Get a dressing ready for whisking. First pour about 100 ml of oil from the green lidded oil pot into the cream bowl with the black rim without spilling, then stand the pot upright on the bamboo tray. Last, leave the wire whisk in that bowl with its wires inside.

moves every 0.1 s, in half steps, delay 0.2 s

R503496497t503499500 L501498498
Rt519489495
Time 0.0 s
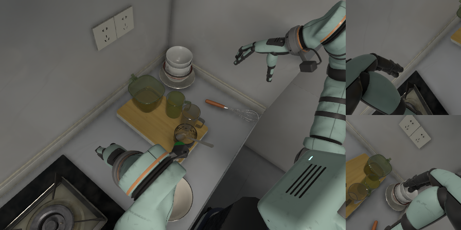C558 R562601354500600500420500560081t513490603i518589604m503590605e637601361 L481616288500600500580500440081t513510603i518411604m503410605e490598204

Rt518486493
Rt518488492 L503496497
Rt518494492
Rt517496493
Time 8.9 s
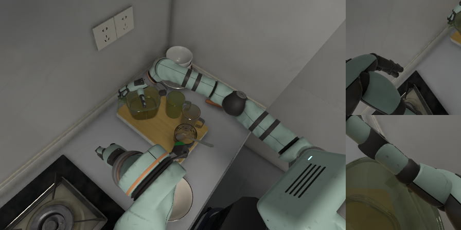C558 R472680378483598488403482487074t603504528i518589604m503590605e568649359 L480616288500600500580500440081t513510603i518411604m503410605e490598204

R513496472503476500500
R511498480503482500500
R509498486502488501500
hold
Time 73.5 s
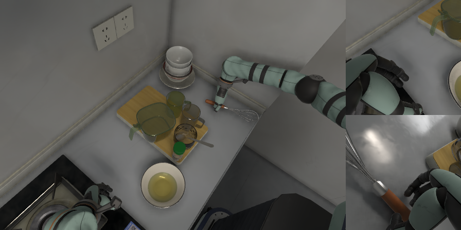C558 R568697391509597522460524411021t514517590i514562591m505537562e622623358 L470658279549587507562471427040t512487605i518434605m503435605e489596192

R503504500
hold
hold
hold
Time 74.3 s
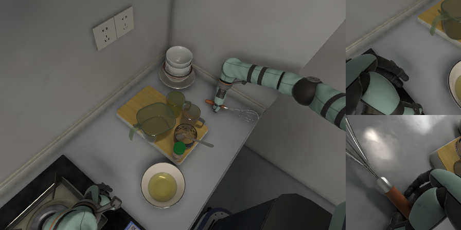C558 R569698391509597522460524411018t514519590i514560591m505537562e621624358 L470658279549587507562471427040t512487605i518434605m503435605e489596192

Rt500501500
Rt501502500i501495500
Rt501503500i501495500
Rt501503500i501495500
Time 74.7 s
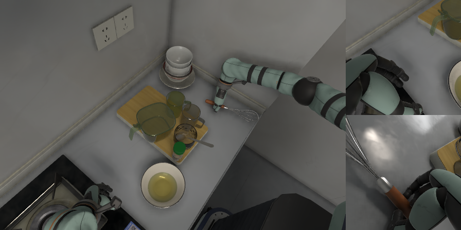C558 R569698391509597522460524411011t514522590i515554591m505537562e621624358 L470658279549587507562471427040t512487605i518434605m503435605e489596192

Rt500504500i500495500
Rt500500499i500499499
Rt500502498i500498498m500500499
Rt500505497i501496497m500500497
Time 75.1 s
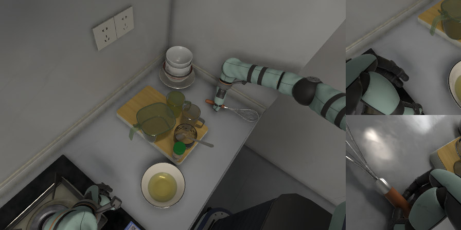C558 R569698391509597522460524411007t515524591i515551592m505537562e621624358 L470658279549587507562471427040t512487605i518434605m503435605e489596192

Ri501495498
Rt500505499i501494498m500500497
Rm500500497
Rt500505498i501493497
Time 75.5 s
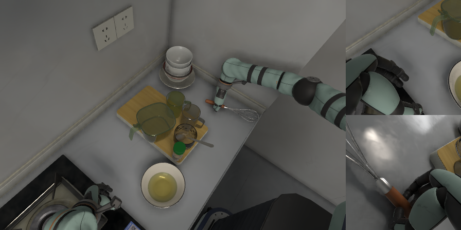C558 R569698391509597522460524411006t515525590i515550591m505537559e621624358 L470658279549587507562471427040t512487605i518434605m503435605e489596192

Rm500500497
hold
hold
Rm500500498
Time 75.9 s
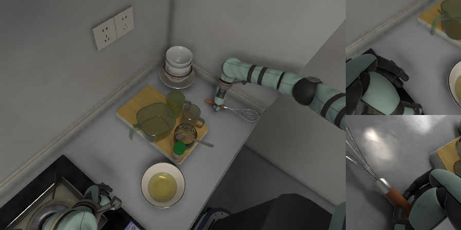C558 R569698391509597522460524411006t514525590i515550591m505537555e621624358 L470658279549587507562471427040t512487605i518434605m503435605e489596192

hold
hold
Rm500501499
hold
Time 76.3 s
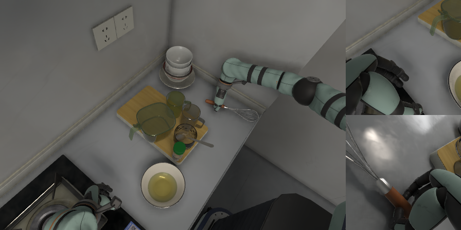C558 R569698391509597522460524411006t514525590i515550591m505537554e621624358 L470658279549587507562471427040t512487605i518434605m503435605e489596192

hold
R501494496
R501490496
R503486497
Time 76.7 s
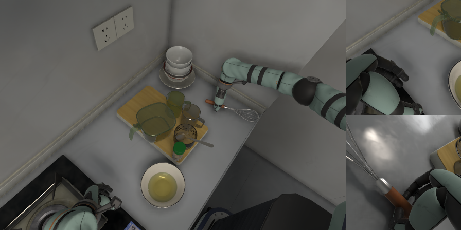C558 R569698391509597522460524411006t514525590i515550591m505538553e621624358 L470658279549587507562471427040t512487605i518434605m503435605e489596192

R501482496e496486505
R498476493e501484506
R496468489
R497464485500500497500
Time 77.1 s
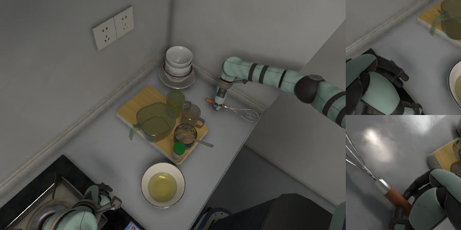C558 R568696391509597522460524412006t514525590i515550591m505538553e622622359 L470658279549587507562471427040t512487605i518434605m503435605e489595192

R496460483
R494462485
R496470486
R496478489
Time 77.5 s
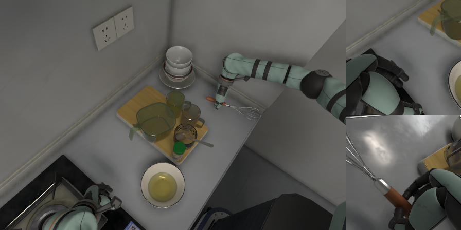C558 R567688388511597523461525412006t514525590i515550591m505538553e626619361 L470658279549587507562471427040t512487605i518434605m503435605e489595192

R498486493
hold
R503496497
hold
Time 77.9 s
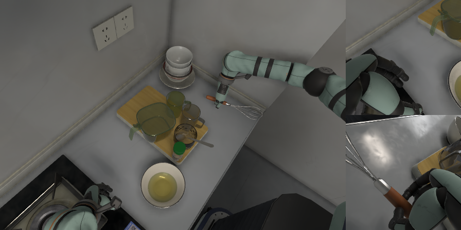C558 R566685386511597522461525412006t514525590i515550591m505538553e627617362 L470658279549587507562471427040t512487605i518434605m503435605e489595192

hold
R497486495500502503500
R490476487500504503500
R481460479502506504500
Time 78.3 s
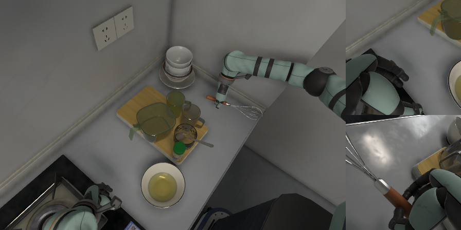C558 R566685386510597522460525412006t514525590i515550591m505538553e627617362 L470658279549587507562471427040t512487605i518434605m503435605e489595192

R472444471501510506500
R465432464501512508500
R459424458501514508500
R453426456499516507500
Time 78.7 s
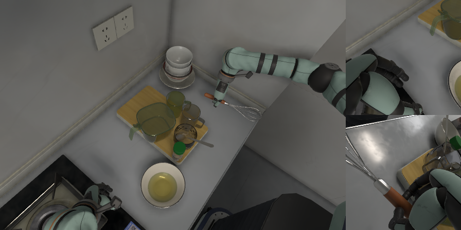C558 R561675381508597523454524414006t514525590i515550591m505538553e630613363 L470658279549587507562471427040t512487605i518434605m503435605e489595192

R449430452499516507500
R445438447499518504500
R442444444497522503500
R439450442499524504500e460476498
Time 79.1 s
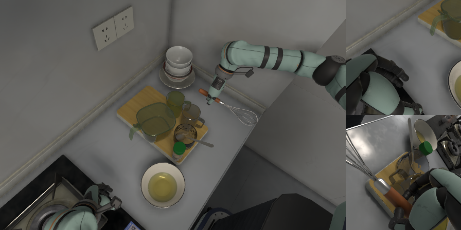C558 R549660372506597523443522421006t514525590i515550591m505538553e629607364 L470658279549587507562471427040t512487605i518434605m503435605e489595192

R439456442501524506500
R437464441502524507500
R437474441505526509500
R439484442508528512500
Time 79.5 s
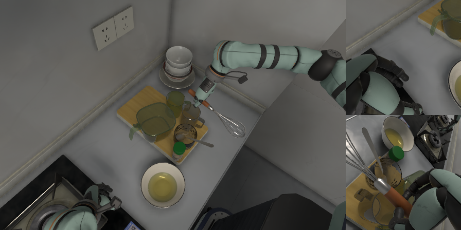C558 R533649358507597522427520435006t514525590i515550591m505538553e618601364 L470658279549587507562471427040t512487605i518434605m503435605e489595192

R440492440510528513500
R439496439511528515500
R439498442513530516500
R442500444516528516500
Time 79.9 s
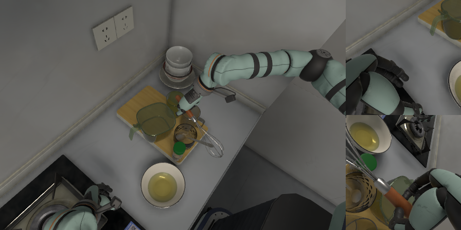C558 R521648347505596527415518451006t514525590i515550591m505538553e611600362 L470658279549587507562471427040t512487605i518434605m503435605e489595192

R446502445517524514500
R453508453521522512500
R458512460525520513500
R468514466524516512500
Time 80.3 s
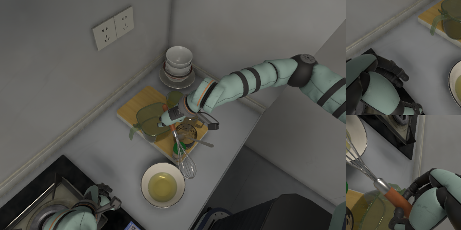C558 R506649334502592540404513473006t514525590i515550591m505538553e595601354 L470658279549587507562471427040t512487605i518434605m503435605e489595192

R476512472521512509500
R484510482518510507500
R490506490512506505500
R498500496
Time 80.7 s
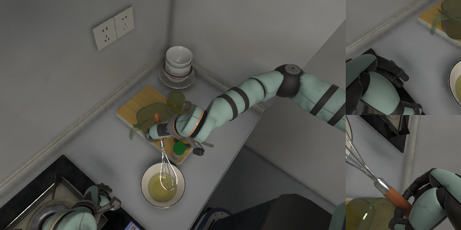C558 R500652329500585552402510484006t514525590i515550591m505538553e587603348 L470658279549587507562471427040t512487605i518434605m503435605e489595192

R503498500502500501500
hold
hold
hold
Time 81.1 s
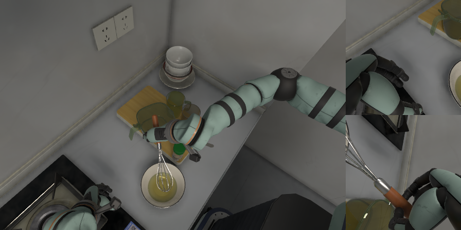C558 R499652328500583555401509487006t514525590i515550591m505538553e585604345 L470658279549587507562471427040t512487605i518434605m503435605e489595192

hold
R504496501
R506498502
hold
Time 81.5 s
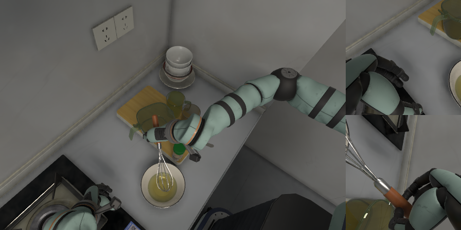C558 R499652328500583555401509486006t514525590i515550591m505538553e585604345 L470658279550587507562471427040t512487605i518434605m503435605e489595192

hold
hold
R503502500
R503512500
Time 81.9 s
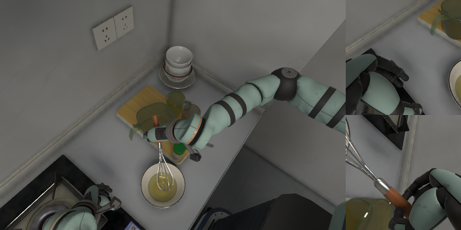C558 R499652329500583555401509486006t514525590i515550591m505538553e585604346 L470658279549587507562471427040t512487605i518434605m503435605e489595192

R503524500
R503532500
R503538500500500500500
R504544498
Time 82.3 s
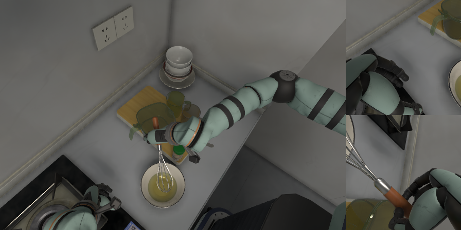C558 R499657329500583555401509487006t514525590i515550591m505538553e585606345 L470658279549587507562471427040t512487605i518434605m503435605e489595192

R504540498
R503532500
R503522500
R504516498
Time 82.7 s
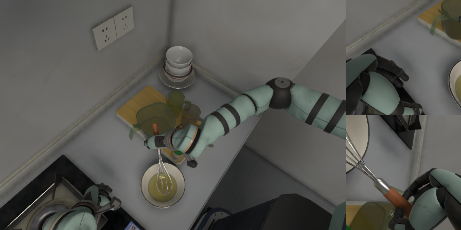C558 R499667329501583555401510487006t514525590i515550591m505538553e585612343 L470658279549587507562471427040t512487605i518434605m503435605e489595192

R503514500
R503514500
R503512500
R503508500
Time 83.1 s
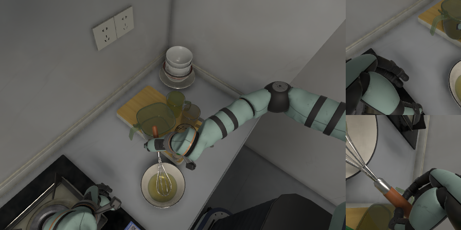C558 R499671328500583555401509487006t514525590i515550591m505538553e585614342 L470658279549587507562471427040t512487605i518434605m503435605e489595192

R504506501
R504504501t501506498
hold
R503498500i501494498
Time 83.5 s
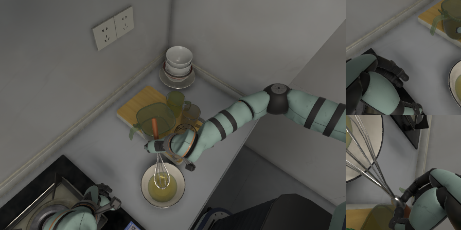C558 R499673328500583555401509486005t514526590i515549591m505538553e585616342 L470658279549587507562471427040t512487605i518434605m503435605e489595192

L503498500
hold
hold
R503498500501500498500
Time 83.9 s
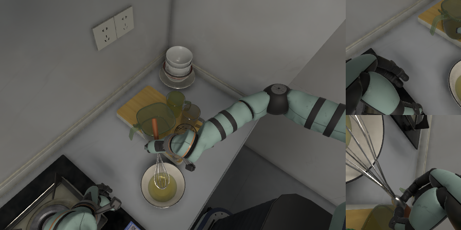C558 R499674328500583555401509486005t515526590i515548592m505538553e585616341 L470659279549587507562471427040t512487605i518434605m503435605e489596192

R503500497503500497500
R502502491505502497500
R503504490505504497500
R503504487507504495500e482498480
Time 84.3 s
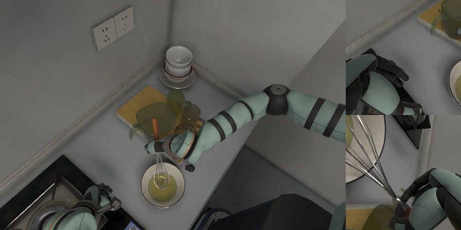C558 R499674328502582557402511487004t515526590i515548592m505538553e585616341 L470659279549587507562471427040t512487605i518434605m503435605e489596192

R503506484508504494500
R503508487509506492500
R504508485509506492500
R504506485508504494500
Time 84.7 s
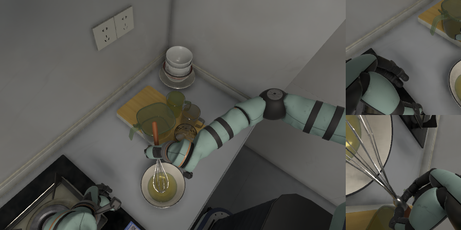C558 R499676325507579561402516491004t515526590i515548592m505538553e581616337 L470659279549587507562471427040t512487605i518434605m503435605e489595192

R503506490507504495500
R504504493
R504502495503502500500
hold
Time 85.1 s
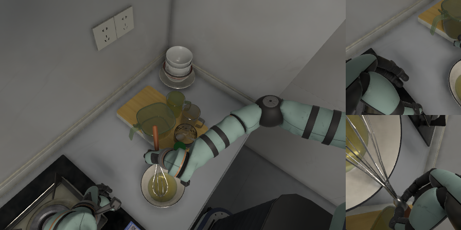C558 R500677322513575565402521495004t515526590i515548592m505538553e578617332 L470659279549587507562471427040t512487605i518434605m503435605e489596192

R503498500501500498500
hold
hold
R503498503t501504499i501496497
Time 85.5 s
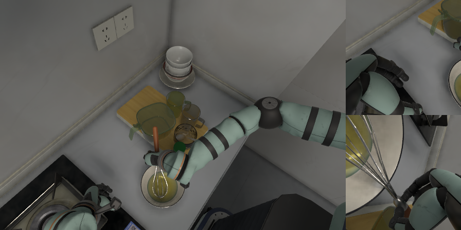C558 R500678321514574566403522496004t515526590i515548592m505538553e577618330 L470659279549587507562471427040t512487605i518434605m503435605e489596192

Rt500501500i500498499
Rt500499500i500501500
Rt500499500
Rt500498499i500502500
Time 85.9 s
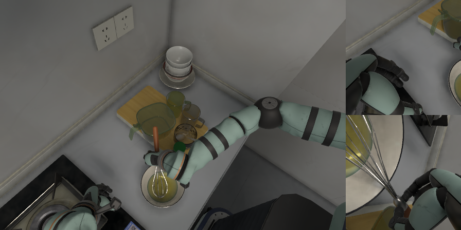C558 R500678322514574566403522496005t515526590i515548591m505538553e577618331 L470659279549587507562471427040t512487605i518434605m503435605e489596192

Rt500497500i500503500
Rt499494501i499508500m500500501
Rt498491501i498511500m500499505
Rt499494500m500500505
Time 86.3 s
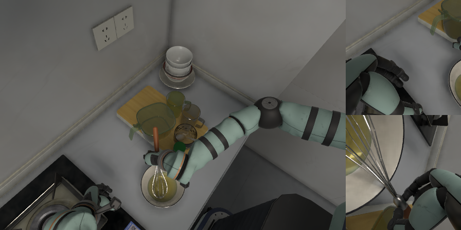C558 R500678322514574566403522496009t515523590i515551591m505538553e577618331 L470659279550587507562471427040t512487605i518434605m503435605e489596192

Rt500498500m500500505
Rm500500505
hold
hold
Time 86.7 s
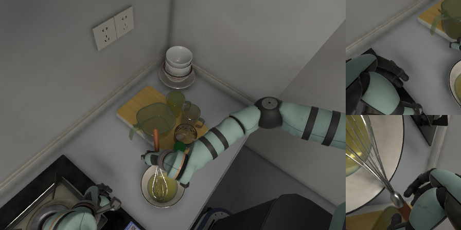C558 R500678322514574566403522496021t514516590i514561592m505537559e577618331 L470659279549587507562471427040t512487605i518434605m503435605e489595192

hold
Rm500500501
hold
hold
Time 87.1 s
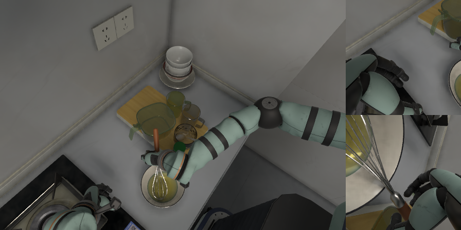C558 R500678322514574566403522496020t514517591i514562592m505537562e577618331 L470659279550587507562471427040t512487605i518434605m503435605e489595192

hold
hold
R503496500
R503494497
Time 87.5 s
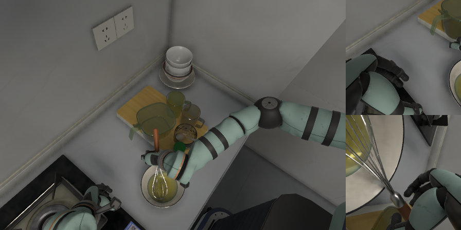C558 R500678322514574566403522496020t514517591i514562592m505537562e577618331 L470659279550587507562471427040t512487605i518434605m503435605e489595192

R502490494
R500486490
R500478484
R499472479
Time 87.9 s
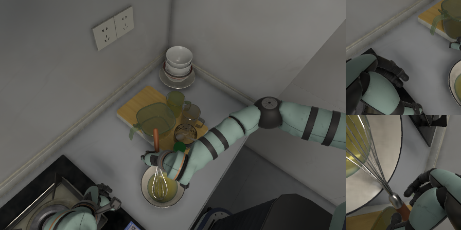C558 R500677321514574566403522496020t514517591i514562592m505537562e577618330 L470659279550587507562471427040t512487605i518434605m503435605e489595192

R501466477
R501460480
R504448485
R511436496
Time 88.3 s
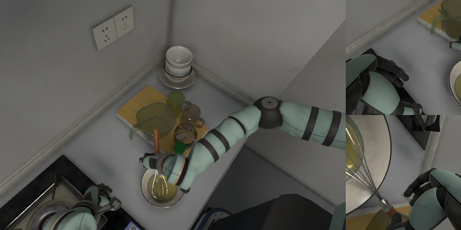C558 R499671316514574566403522496020t514517591i514562592m505537562e575616329 L470659279550587507562471427040t512487605i518434605m503435605e489595192

R521428515e507462532
R530426535
R539430553
R545438565
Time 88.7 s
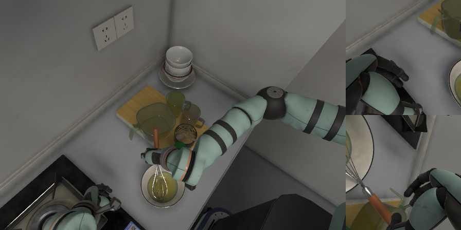C558 R502655318514574566403522496020t514517591i514562592m505537562e577608336 L470659279550587507562471427040t512487605i518434605m503435605e489596192

R549446576
R548450581
R544458575
R539464563
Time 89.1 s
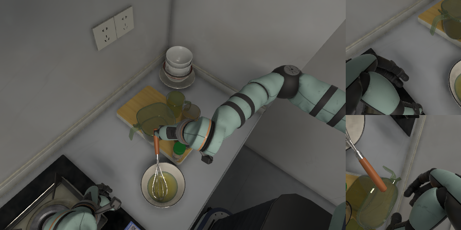C558 R512643334513574566402522496020t514517591i514562592m505537562e589601350 L470659279550587507562471427040t512487605i518434605m503435605e489596192

R530472545
R518482528
R510492513
R505496504
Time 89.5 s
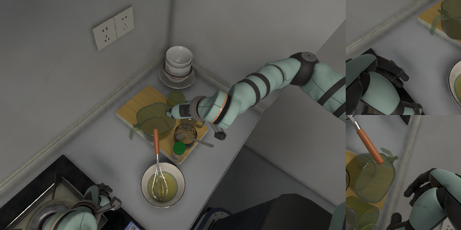C558 R518638344514574565403522496020t514517591i514562592m505537562e597598355 L470659279549587507562471427040t512487605i518434605m503435605e489596192

hold
hold
hold
hold
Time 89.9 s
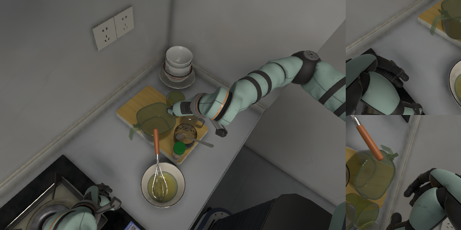C558 R519637345514574566403522496020t514517591i514562592m505537562e598598356 L470659279550587507562471427040t512487605i518434605m503435605e489596192

R503496497
hold
hold
hold
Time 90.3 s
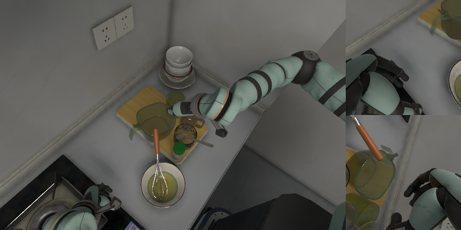C558 R519637345514574566403522496020t514517591i514562592m505537562e598598356 L470659279549587507562471427040t512487605i518434605m503435605e489596192

hold
hold
hold
hold
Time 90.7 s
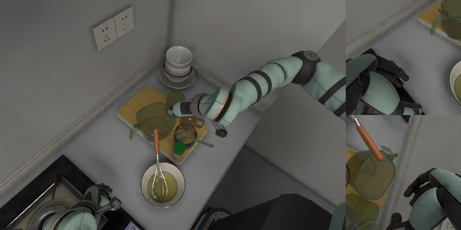C558 R519637345514574566403522496020t514517591i514562592m505537562e598597356 L470659279549587507562471427040t512487605i518434605m503435605e489596192

hold
hold
hold
hold
